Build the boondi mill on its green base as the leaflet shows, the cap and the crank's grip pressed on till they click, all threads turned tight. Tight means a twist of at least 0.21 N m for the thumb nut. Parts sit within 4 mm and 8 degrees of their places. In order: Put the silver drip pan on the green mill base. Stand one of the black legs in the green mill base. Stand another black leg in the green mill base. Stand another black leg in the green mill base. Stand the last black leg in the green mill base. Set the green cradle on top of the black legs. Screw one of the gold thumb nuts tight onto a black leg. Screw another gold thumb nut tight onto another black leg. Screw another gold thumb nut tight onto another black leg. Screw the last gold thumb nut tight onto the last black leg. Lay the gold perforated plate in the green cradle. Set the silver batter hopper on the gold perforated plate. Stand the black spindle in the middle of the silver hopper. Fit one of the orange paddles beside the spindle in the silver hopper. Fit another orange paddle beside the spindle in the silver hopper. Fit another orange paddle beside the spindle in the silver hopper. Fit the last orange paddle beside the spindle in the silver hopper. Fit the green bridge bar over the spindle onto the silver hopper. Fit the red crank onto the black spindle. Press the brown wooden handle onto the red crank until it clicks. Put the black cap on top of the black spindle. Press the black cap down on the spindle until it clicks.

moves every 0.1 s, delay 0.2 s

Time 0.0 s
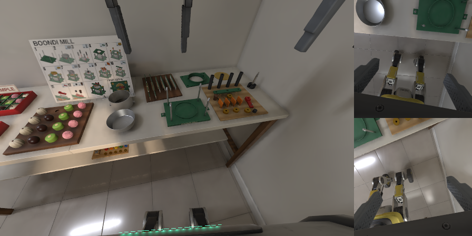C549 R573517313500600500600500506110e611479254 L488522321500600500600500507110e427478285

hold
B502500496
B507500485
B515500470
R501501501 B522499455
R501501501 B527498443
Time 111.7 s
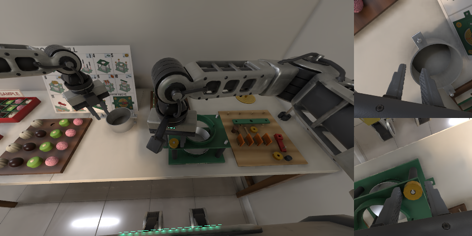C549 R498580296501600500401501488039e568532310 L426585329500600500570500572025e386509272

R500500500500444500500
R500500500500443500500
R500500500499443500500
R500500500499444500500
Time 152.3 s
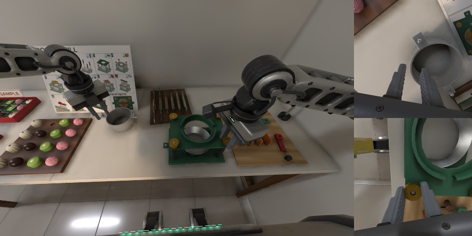C549 R538579298500600499467501594029e609537288 L426585329500600500570500572025e386509273

R500499500500444500500e499495501
R500499500500443500500
R500500500500444500500
R500501499499444500500
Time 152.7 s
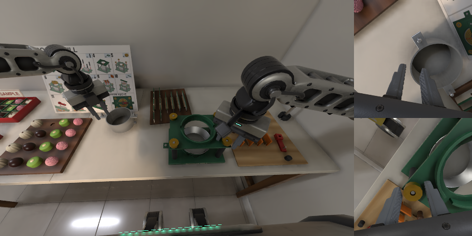C549 R539579298501600500409501540039e609536288 L426584329500600500570500572025e386509272

R500500500499443500500
R500500500500443500500
R500500500500444500500
R500500500499444500500e502496500
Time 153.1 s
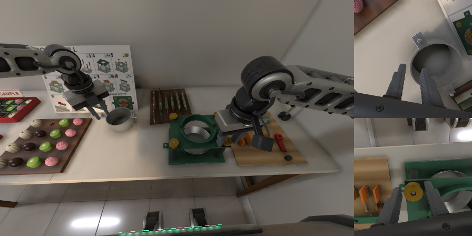C549 R539579298501600499409501459039e609536288 L426584329500600500570500572025e386509272

R500500500499444500500
R500500500499444501500
R499500500500443501500
R500500500500443500500
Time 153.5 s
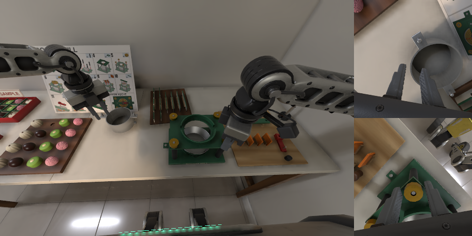C549 R539579298501600500469500405039e609535288 L426584329500600500570500572025e386509272

R500500500500444500500
R500500500499444500500
R500500500499444500500
R500500500499444500500e501498500
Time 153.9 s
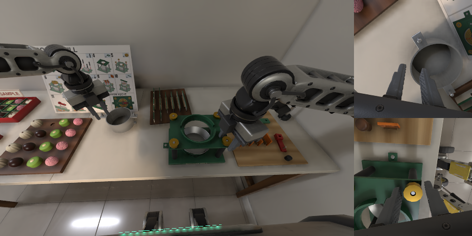C549 R539579298501600500550500414039e609536288 L426584329500600500570500572025e386509272

R500500500500443500500
R500500500500443500500
R500500500499444500500
R500500500499444500500
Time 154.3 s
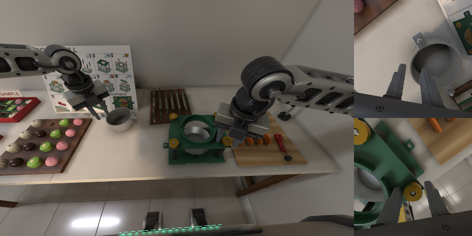C549 R539580298501600500598499480039e609535288 L426585329500600500570500572025e386509273

R500500500500446500500e501497500
R500500500500459500500
R500500500500478500478
R500500500500511500500
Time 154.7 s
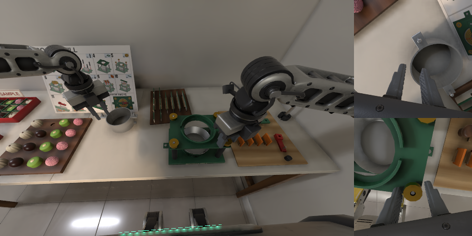C549 R539579298501600500583499556039e609534288 L426585329500600500570500572025e386509272

R500500500500541500500
R500500500500554500500
R500500500500556500500
R500500500501556500500
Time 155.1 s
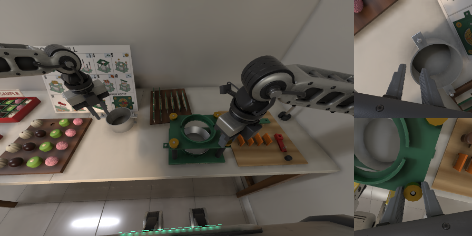C549 R538579298501600500595499531029e609535288 L426584329500600500570500572025e386509272

R500500500501557500500e500497500
R500500500500557500500
R500500500500556500500
R500500500501556500500
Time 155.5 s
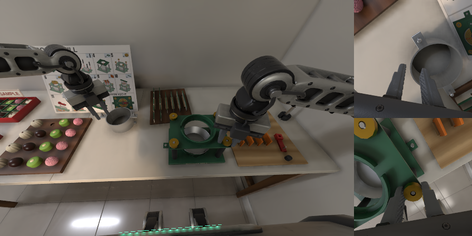C549 R538579298501600500587499450029e609535288 L426584329500600500570500572025e386509272

R500500500501557500500
R500500500500557500500
R500500500501556500500
R500500501501556499500e500498501
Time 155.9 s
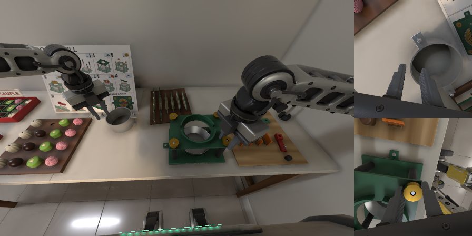C549 R539579297500600499521499402029e609536288 L426584329500600500570500572025e386509272

R500500501500556499500
R500500501501557500500
R500500501501557500500
R500500501501557499500
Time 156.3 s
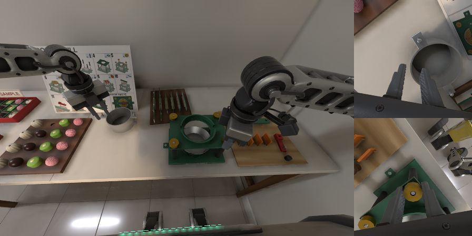C549 R539580298501600499442500419029e609536288 L426585329500600500570500572025e386509273

R500500501501556499500
R500500501501556499500e500498501
R500499501501557499500
R500499501501557499500
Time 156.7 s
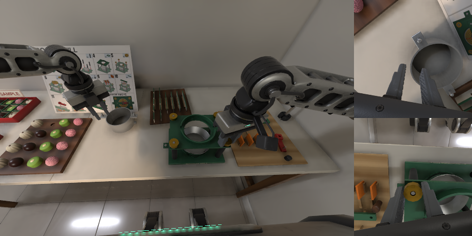C549 R538580297500600499401500489029e609536288 L426585329500600500570500572025e386509273

R500499501501556499500
R500499501501556499500
R500499501500554499500
R500499501500541499500
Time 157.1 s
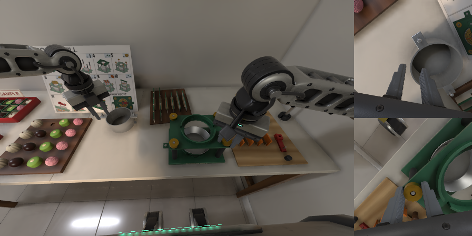C549 R538580297500600500425501567029e609537288 L426585329500600500570500572025e386509273

R500499501500522500510
R500499501500489500500
R501500500500460499500e500496501
R501500499500446499500
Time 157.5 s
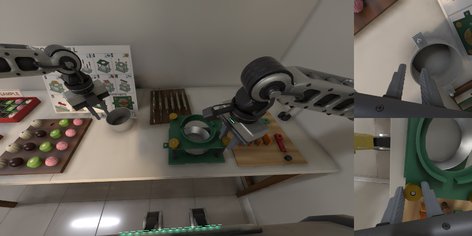C549 R538579298500600500463500593039e609537288 L426585329500600500570500572025e386509272

R500500499499444500500
R500500500499444500500
R500500500499443500500
R500500500500443500500
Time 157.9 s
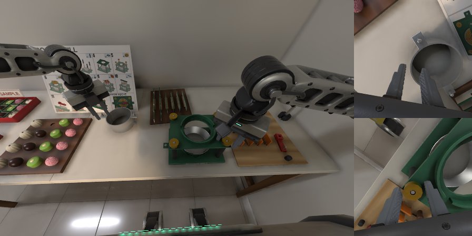C549 R539579298501600500409501541039e609536288 L426585329500600500570500572025e386509272

R500500500500444501500e500497499
R500500500499444500500
R500500500499444500500
R500500500499444500500
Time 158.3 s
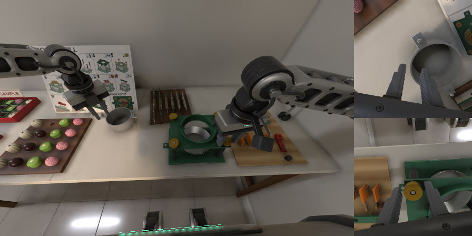C549 R539579298501600500409501459039e609536288 L426585329500600500570500572025e386509272

R500500500500444501500
R500500500500443501500
R500500500500443500500e501497500
R500500500499444500500
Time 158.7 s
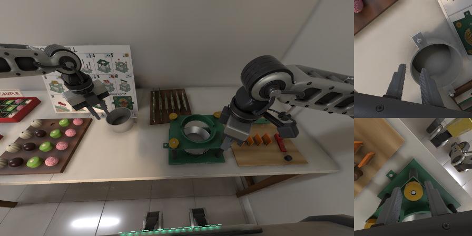C549 R539579298500600500469500405039e609536288 L426585329500600500570500572025e386509272

R500500500499444500500
R500500500500444500500
R500500500500443500500
R500500500499443500500
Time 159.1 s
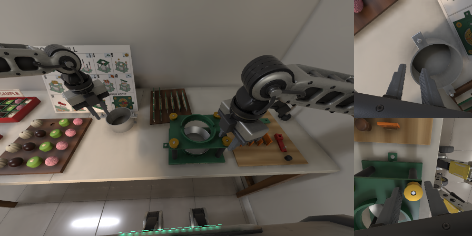C549 R539579298501600500550499413039e609535288 L426584329500600500570500572025e386509272

R500500500499444500500e501496500
R500500500500444500500
R500500500500444500500
R500501500499444500500
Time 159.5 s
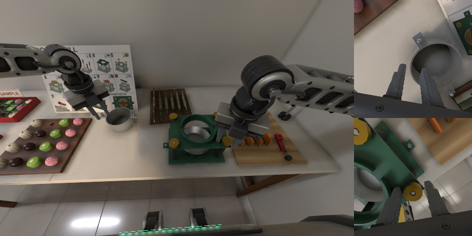C549 R539579298501600500598499480039e609535288 L426585329500600500570500572025e386509272

R500500500499446500500
R500500500500459500500
R500500500500474500500
R500500500500488500500
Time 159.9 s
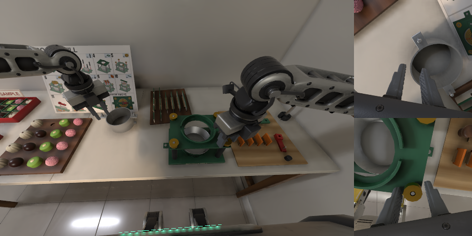C549 R539580298501600500583499556039e609535288 L426585329500600500570500572025e386509272

R500500500500496500500
hold
hold
R500500500500524500478
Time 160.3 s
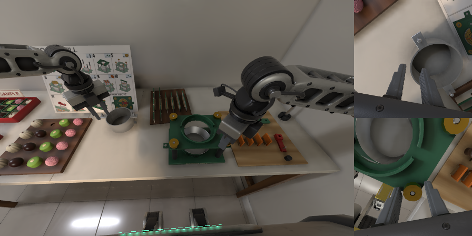C549 R539580298501600500572499569039e609535288 L426585329500600500570500572025e386509272

R500500500500547500500
R500500500500556500500e500499500
R500500500501556500500
R500500500501556500500
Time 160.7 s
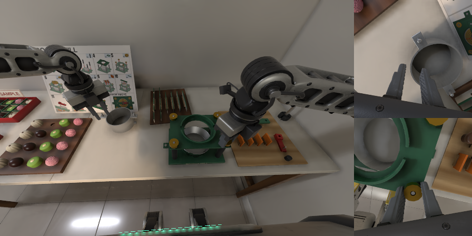C549 R538580298501600499595500531027e609535288 L426585329500600500570500572025e386509273

R500500500500557500500
R500499500500557500500e500498500
R500499500501556499500
R500499500501556499500
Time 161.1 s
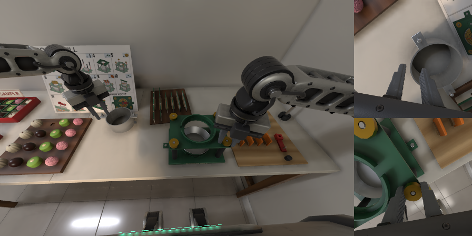C549 R538580298500600499587499450027e609535288 L426584329500600500570500572025e386509272

R500499500500557500500
R500499500500557500500
R500499500501556500500
R500499501501556499500
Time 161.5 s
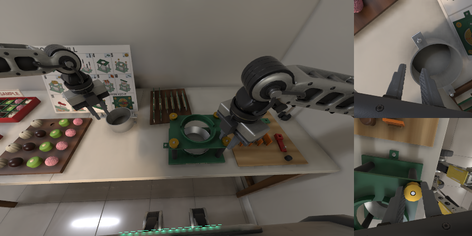C549 R539580297500600499521499402027e609536288 L426584329500600500570500572025e386509272

R500499501501557499500e501497501
R500499501501557500500
R500499501501556500500
R500499501501556499500
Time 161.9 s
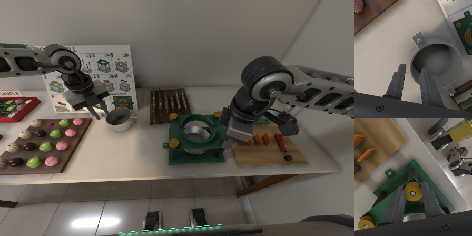C549 R539580297501600499441500419027e609536288 L426584329500600500570500572025e386509272

R500499501501557499500
R500499501501557499500
R500499501501556499500
R500499501501556499500e500497501
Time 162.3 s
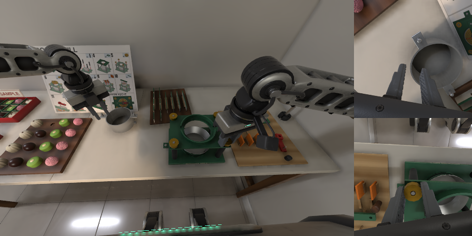C549 R538580297500600499401500489027e609537288 L426584329500600500570500572025e386509272

R500499501501557499500
R500499501501557499500
R501499501501554499500
R501499501500541499500
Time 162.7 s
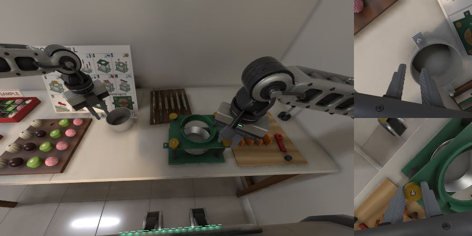C549 R538580297500600499426500567027e609536288 L426585329500600500570500572025e386509273

R501499501500522499512
R501499501500489499500
R500499500500459499500
R500500499500446500500
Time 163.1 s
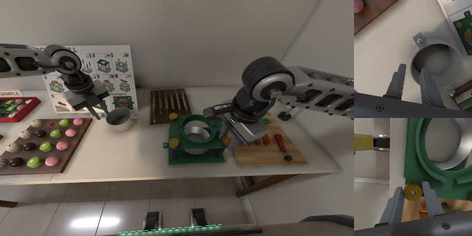C549 R539580298500600500464500593039e609537288 L426585329500600500570500572025e386509272

R500500499499444500500e499496501
R500500500499444500500
R500500500500444500500
R500501500500443500500
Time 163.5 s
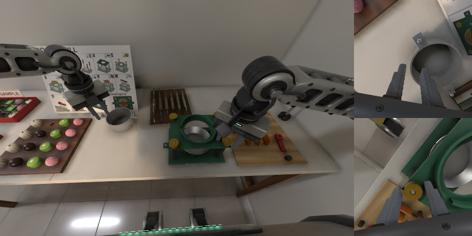C549 R539579298501600500409501540039e609536288 L426584329500600500570500572025e386509272

R500500500500443500500
R500500500499444500500
R500500500499444500500
R500500500499444500500e502496500
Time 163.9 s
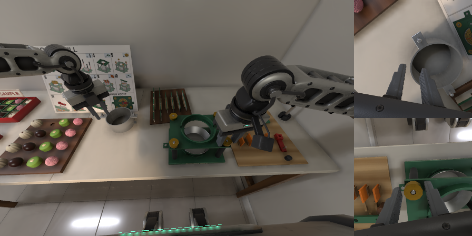C549 R539579298501600500409501459039e609536288 L426584329500600500570500572025e386509272

R500500500500444500500
R500500500500443500500
R500500500499443501500
R500500500499444501500
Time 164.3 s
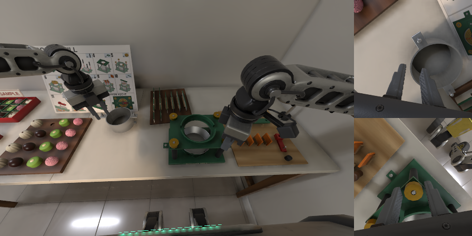C549 R539579298501600500469500405039e609535288 L426584329500600500570500572025e386509272

R500500500500444500500
R500500500500444500500
R500500500499444500500
R500500500499444500500e499496501
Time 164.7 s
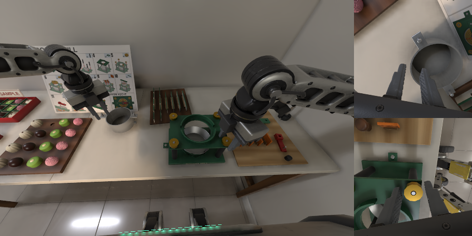C549 R539579298501600500550500414039e609536288 L426584329500600500570500572025e386509272

R500500500500443500500
R500500500500443500500
R500500500499446500500
R500500500499459500500
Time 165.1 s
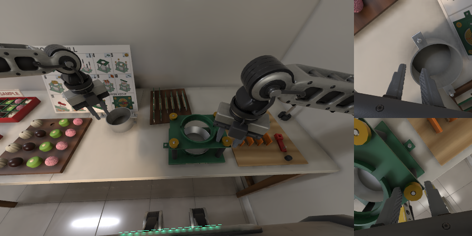C549 R539579298501600500598499480039e609535288 L426584329500600500570500572025e386509272

R500500500500478500478
R500500500500511500500
R500500500500540500500
R500500500501554500500
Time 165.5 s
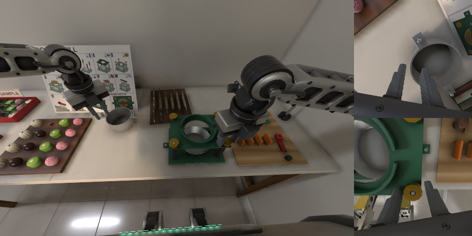C549 R538579298501600500597499526027e609535288 L426584329500600500570500572025e386509272

R500500500501556500500e499499500
R500500500500556500500
R500500500500556500500
R500500500501557500500
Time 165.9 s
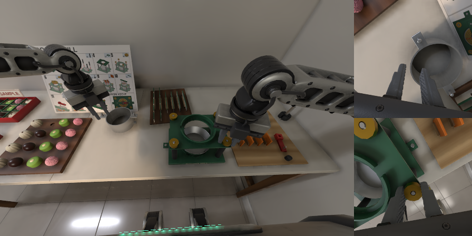C549 R539580298501600500587499451027e609535288 L426584329500600500570500572025e386509272

R500500500501557500500e500497500
R500500500501556499500
R500500500501556499500
R500499500501556500500
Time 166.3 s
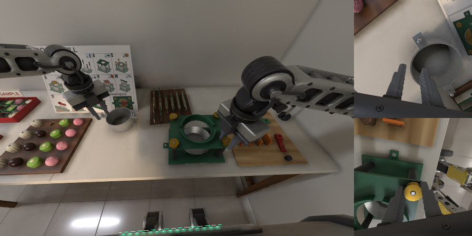C549 R539580298500600499522499402027e609535288 L426585329500600500570500572025e386509272

R500499501501556500500
R500499501501556500500
R500499501501556499500
R500499501501556499500
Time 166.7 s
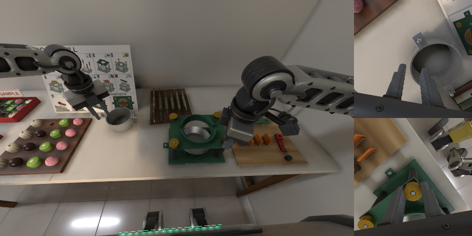C549 R539580297500600499443500418027e609536288 L426584329500600500570500572025e386509272

R500499501501557499500e500497501
R500499501501558499500
R500499501501556500500
R500500500501543500500
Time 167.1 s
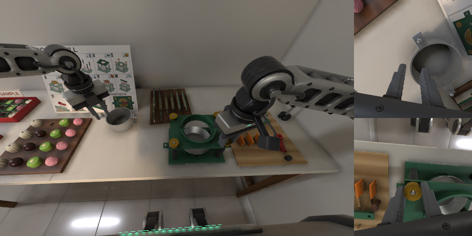C549 R538580298501600499401501486029e609536288 L426584329500600500570500572025e386509272

R500500499500527500500
R500500499500513499500
R500500500
hold
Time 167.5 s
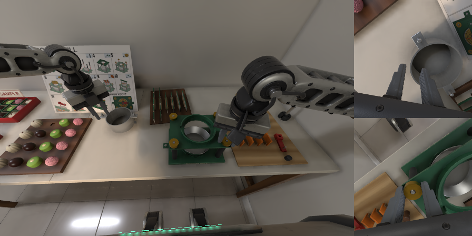C549 R539579298500600500408500539027e609536288 L426584329500600500570500572025e386509272

R500500500500500500500
hold
R500500500500503500500
R500500500500519500500
R500500500500534500500
R500500501500528500500
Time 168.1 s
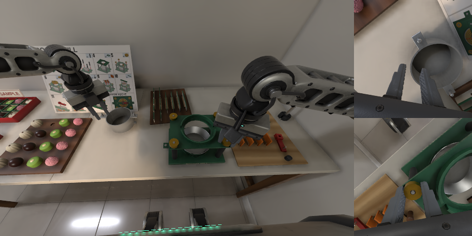C549 R538579298501600500410501544027e609536288 L426585329500600500570500572025e386509272

R500500501500512500500
R500500500
R500500500500502500500
hold
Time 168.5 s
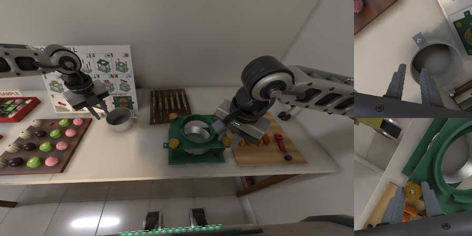C549 R539579298501600500427501568029e609537288 L426584329500600500570500572025e386509272

R500500500500501500510
hold
hold
hold
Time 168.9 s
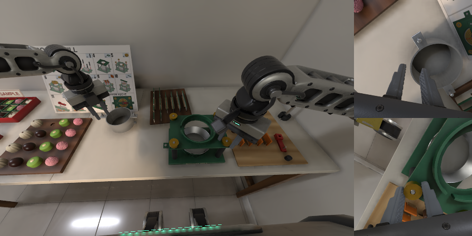C549 R539579298501600500427501569039e609537288 L426584329500600500570500572025e386509272

R500499500
R500491501
R502482503
R508474512501498499500
R516472523503496499491e508479494
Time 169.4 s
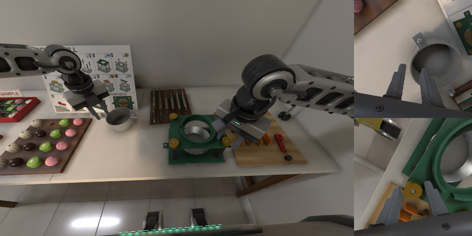C549 R539577298501600500428501569039e609535289 L426584329500600500570500572025e386509272

R525486537504494499500e513486487
R533504548505492499500e514497483
R537516553505492498500
R537519554506492497500
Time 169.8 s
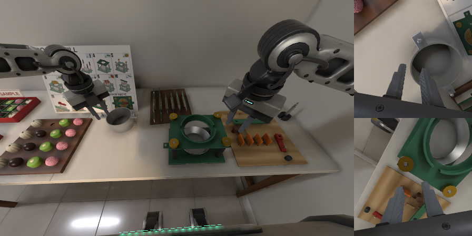C549 R547569310502600504423499564030e613530284 L426585329500600500570500572025e386509273

R537520554507491497500
R537521554507491497500
R537521554506491497500
R536520555506491497500
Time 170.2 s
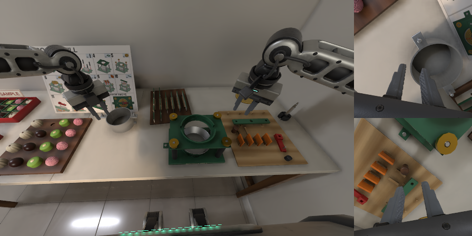C549 R563577333504599513416496553030e616533281 L426585329500600500570500572025e386509272

R537520555507491496500
R537521554507491496500
R536521554506492496500
R535520554506492496500
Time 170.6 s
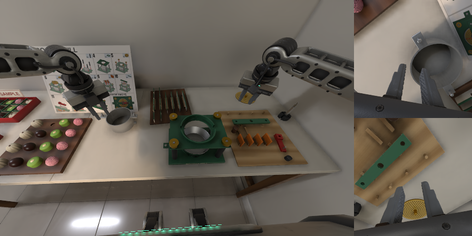C549 R579585357506597522409496542030e613535284 L426585329500600500570500572025e386509272

R533518550506492496500
R528516543505493496500
R520511531504495497500
R511507519503497498500
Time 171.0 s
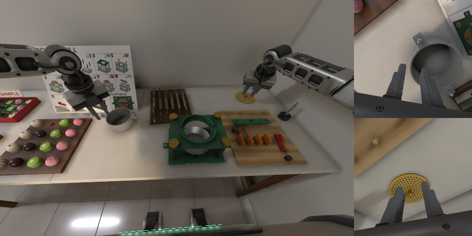C549 R593593378508595529405499531030e603538293 L426585329500600500570500572025e386509272

R505503509
hold
hold
hold
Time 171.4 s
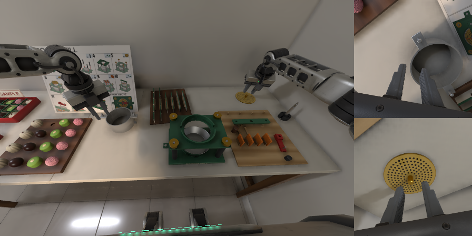C549 R598596385509594532404500527030e600539296 L426585329500600500570500572025e386509272

R501506501
R503511502
R504517504
R503520505
